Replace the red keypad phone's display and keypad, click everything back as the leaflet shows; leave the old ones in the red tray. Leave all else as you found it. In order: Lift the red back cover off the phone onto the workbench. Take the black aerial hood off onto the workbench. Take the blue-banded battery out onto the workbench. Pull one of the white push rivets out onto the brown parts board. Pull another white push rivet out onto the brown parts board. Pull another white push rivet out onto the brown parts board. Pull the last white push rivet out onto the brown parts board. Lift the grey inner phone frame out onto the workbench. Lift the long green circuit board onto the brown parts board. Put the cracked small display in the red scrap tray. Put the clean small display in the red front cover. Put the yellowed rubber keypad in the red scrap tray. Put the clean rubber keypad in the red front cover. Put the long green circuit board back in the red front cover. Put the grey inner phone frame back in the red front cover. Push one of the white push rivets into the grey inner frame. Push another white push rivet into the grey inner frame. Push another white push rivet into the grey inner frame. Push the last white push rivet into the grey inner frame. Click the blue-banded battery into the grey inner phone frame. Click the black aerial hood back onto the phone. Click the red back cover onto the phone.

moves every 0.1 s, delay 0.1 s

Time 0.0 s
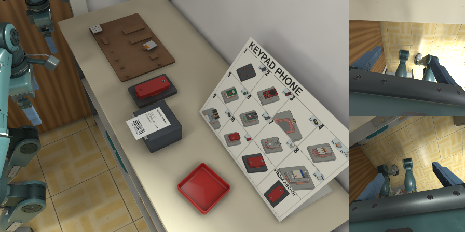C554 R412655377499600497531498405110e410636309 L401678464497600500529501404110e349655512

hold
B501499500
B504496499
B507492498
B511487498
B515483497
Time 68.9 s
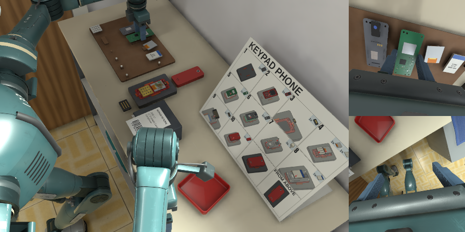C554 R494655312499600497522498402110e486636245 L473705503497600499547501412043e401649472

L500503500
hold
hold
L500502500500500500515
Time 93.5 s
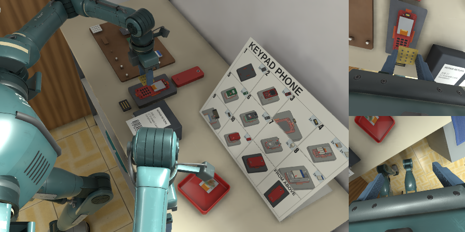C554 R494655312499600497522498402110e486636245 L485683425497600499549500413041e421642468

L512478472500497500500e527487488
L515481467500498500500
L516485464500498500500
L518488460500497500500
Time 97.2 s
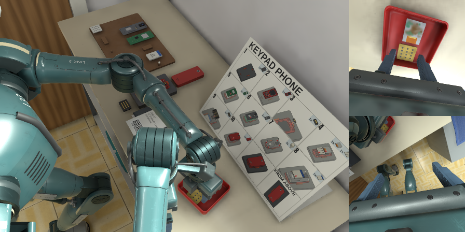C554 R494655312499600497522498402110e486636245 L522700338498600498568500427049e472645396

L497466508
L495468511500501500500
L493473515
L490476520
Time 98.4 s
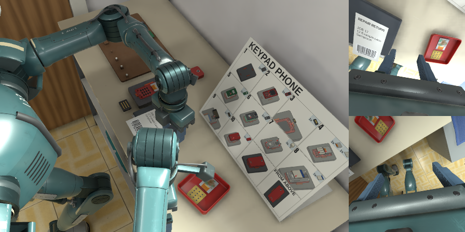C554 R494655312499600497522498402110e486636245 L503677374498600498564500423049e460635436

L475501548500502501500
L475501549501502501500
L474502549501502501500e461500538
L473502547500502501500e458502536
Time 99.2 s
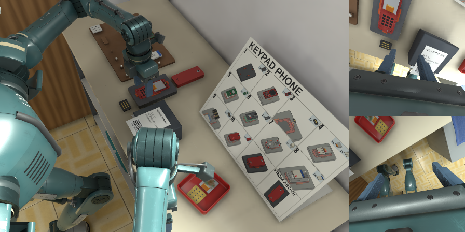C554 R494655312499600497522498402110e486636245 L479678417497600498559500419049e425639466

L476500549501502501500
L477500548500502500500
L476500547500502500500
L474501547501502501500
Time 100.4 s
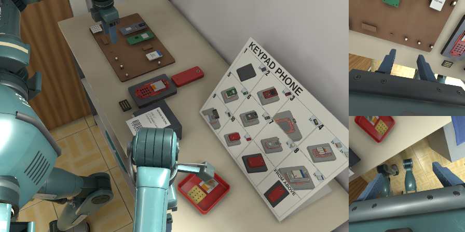C554 R494655312499600497522498402110e486636245 L446678478497600498552500415049e371641469

L473500548e482502494
L473501548501502501500e487501496
L475504546501502501500
L479507543501502500500
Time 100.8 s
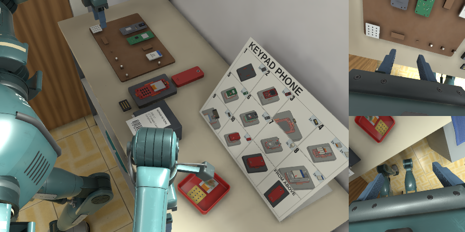C554 R494655312499600497522498402110e486636245 L436679496497600498550500413049e366641467

L481510539501502500500
L482512535
L484516529500501500500
L487521524
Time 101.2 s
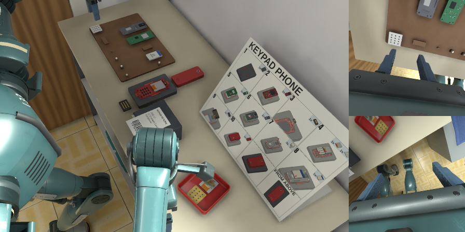C554 R494655312499600497522498402110e486636245 L428684511497600498548500412049e365641467

L490526519501501500500
L493529514
L496528509
L498524504
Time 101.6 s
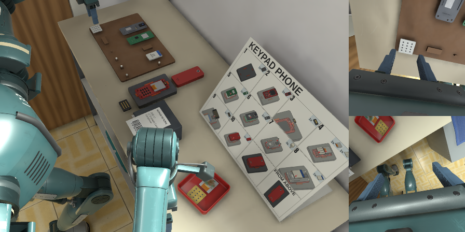C554 R494655312499600497522498402110e486636245 L425697518497600499547500412049e365641467

L500516501
L500507500
hold
hold
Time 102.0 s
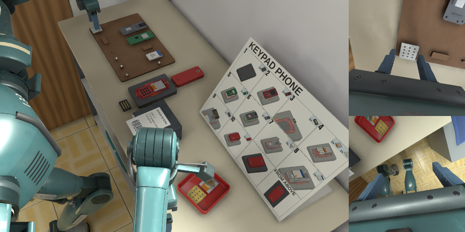C554 R494655312499600497522498402110e486636245 L425700518497600499547500412049e366641467

L501504499
L502508498
L502509498
L501508499
L500506499
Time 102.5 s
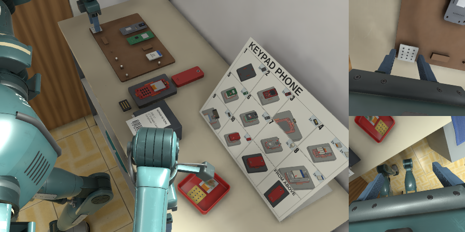C554 R494655312499600497522498402110e486636245 L426703517497600499547500412049e366641467

L500504499
hold
hold
L500500500500500500479
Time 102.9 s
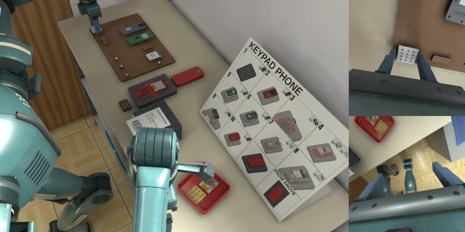C554 R494655312499600497522498402110e486636245 L426705517497600499547500412049e366641467

hold
hold
hold
hold
L500498500
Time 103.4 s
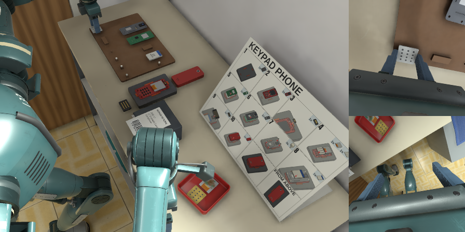C554 R494655312499600497522498402110e486636245 L426705517497600499547500412041e366641467

L500495500
L500492500
L500490500
L499492500
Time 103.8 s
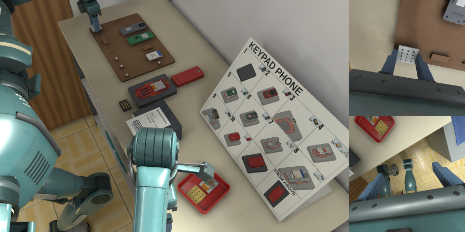C554 R494655312499600497522498402110e486636245 L426701517497600499547500412041e365641467

L500494500e499504501
L500496500
hold
hold
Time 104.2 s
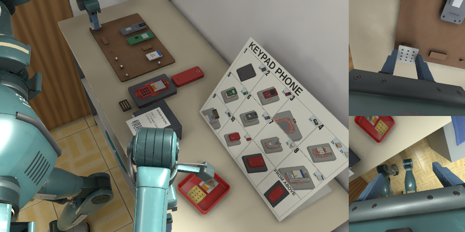C554 R494654312499600497522498402110e486636245 L425700517497600499547500412041e365642467

hold
hold
L501492499
L503484496
L509481488
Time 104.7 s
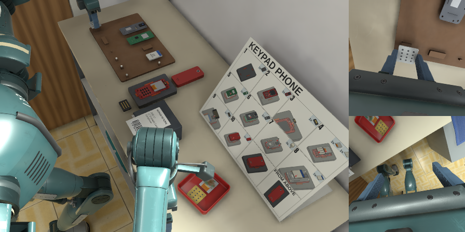C554 R494655312499600497522498402110e486636245 L426697516497600499547500412041e365641467

L515484479
L521490468
L526495460
L528499457
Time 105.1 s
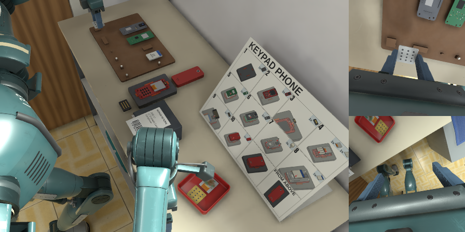C554 R494655312499600497522498402110e486636245 L434692503497600500547501412041e365641467

L530501456
L530501454
L529499453
L528499455
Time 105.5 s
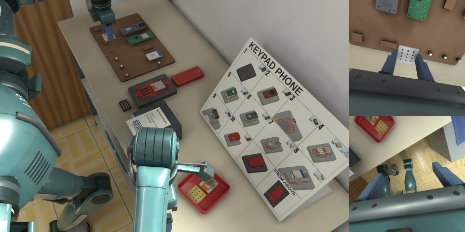C554 R494655312499600497522498402110e486636245 L449692481497600500547501412041e370641469

L529500456
L530500456
L529500456
L529500456
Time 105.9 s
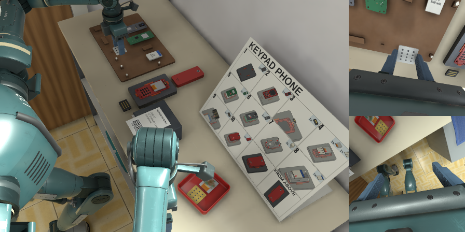C554 R494655312499600497522497402110e486636245 L460692465497600499547501412041e381642472

L529500456
Re499500500 L528501456e540499502
L528501455
L529500456
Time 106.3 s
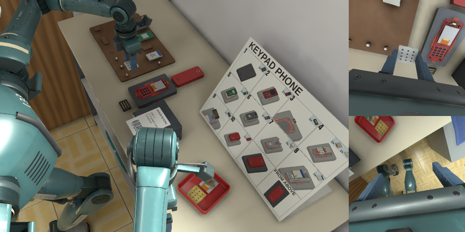C554 R494655312499600497522497402110e486636245 L472692446497600499547501412041e398642473

L526503459
L521510467
L515517476
L507520487
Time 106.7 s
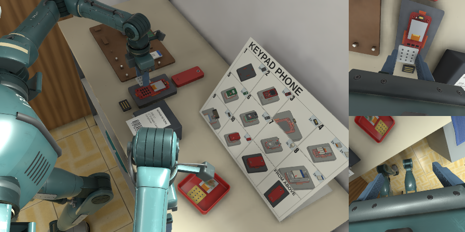C554 R494655312499600497522498402110e486636245 L482697431497600499547501412041e414643470

L502517495
L500510499
hold
hold
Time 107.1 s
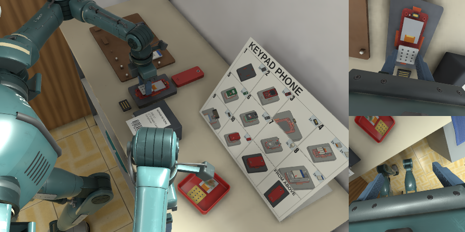C554 R494655312499600497522498402110e486636245 L482701430497600499547500412041e415645470

hold
L500503502
L499506503
L499508503
L500508501
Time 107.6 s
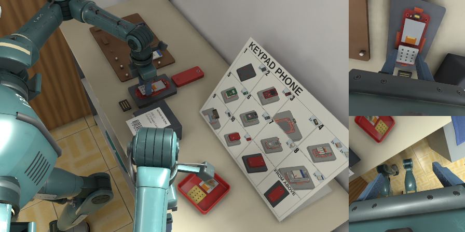C554 R494655312499600497522498402110e486636245 L482703431497600499547500412041e414646470

L500506500
L500504499
hold
hold
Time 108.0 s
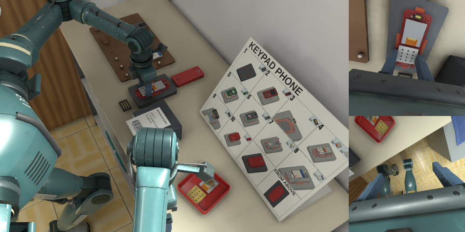C554 R494655312499600497522498402110e486636245 L482704431497600500547501412041e414646470

L500502498
hold
hold
L500503498
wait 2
L500503497
L500502496
hold
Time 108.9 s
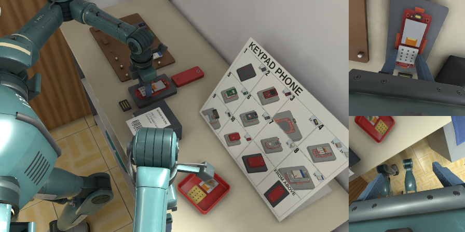C554 R494655312499600497522498402110e486636245 L482704430497600500547501412041e415646470

L500503498
hold
hold
L500503498499500501514
L500503498499500501508
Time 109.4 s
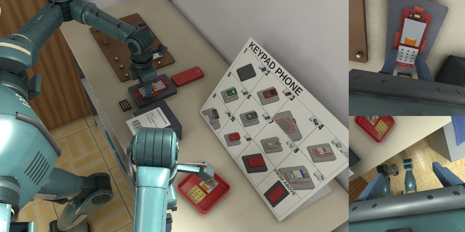C554 R494654312499600497522498402110e486636245 L482704430497600499547500412048e415646470

hold
hold
hold
hold
L499492501
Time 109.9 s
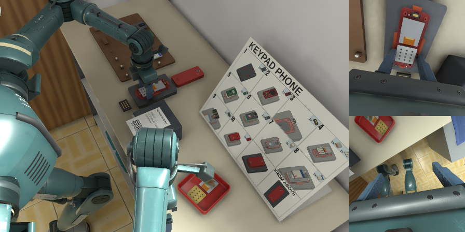C554 R494655312499600497522498402110e486636245 L482705430497600499547500412049e415646470

L499482502500500500506
L499475508
L498476517500500500497
L497482529
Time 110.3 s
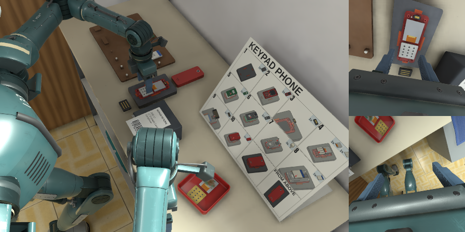C554 R494655312499600497522498402110e486636245 L481696433497600499547500412052e412644471

L495489538
L493495546e476496505
L494499550e478496503
L495500552e481498503
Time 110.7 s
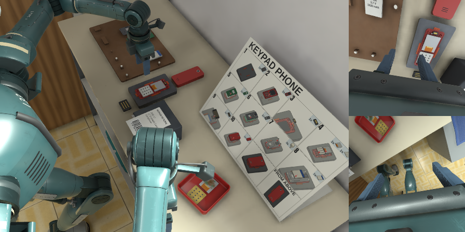C554 R494654312499600497522498402110e486636245 L479693452497600498547500412052e403642472

L494501551e485500501
L494500551e489500501
L494499551e492499500
L495499550
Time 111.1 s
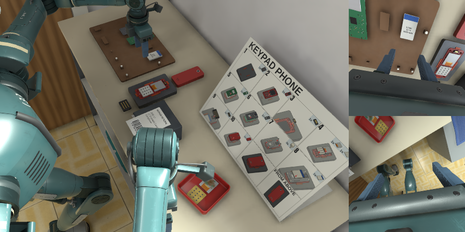C554 R494654312499600497522498402110e486636245 L476693474497600498547500412052e398642473

L495500549
L495502549
L495504547
L495511539
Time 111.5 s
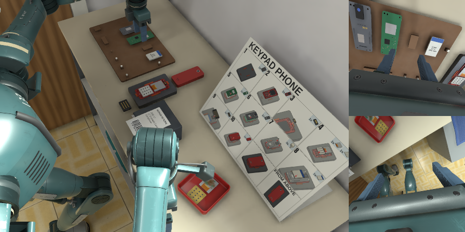C554 R494655312499600497522498402110e486636245 L474693495497600498547500412052e399642473

L496517528
L498519515
L499517506
L500511501
